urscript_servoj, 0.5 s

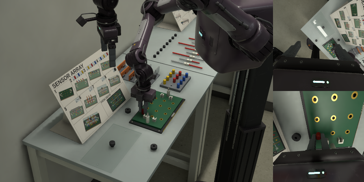R joints 37 58 -81 108 -59 -36 83, 304 -230 892, 0 0 -100, -71 71 0, 14. L joints 131 1 -117 74 -78 46 159, 512 -12 1336, 0 0 -100, 0 -100 0, 110. Torso joints 934. Base. Camera 764 1111 1967, -25 -79 -56, -95 30 0
servoj([0.6372, 1.0042, -1.4199, 1.8843, -1.0236, -0.6355, 1.4442]) # right
rq_move(221) # right
servoj([2.2868, 0.0090, -2.0383, 1.2964, -1.3597, 0.8062, 2.7710]) # left
rq_move(0) # left
set_torso([0.934])
set_base([0.000, 0.000, 0.0000])

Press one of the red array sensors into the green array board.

servoj([0.6367, 1.0023, -1.4201, 1.8794, -1.0211, -0.6328, 1.4406]) # right
rq_move(184) # right
set_base([0.000, 0.000, -0.0002])
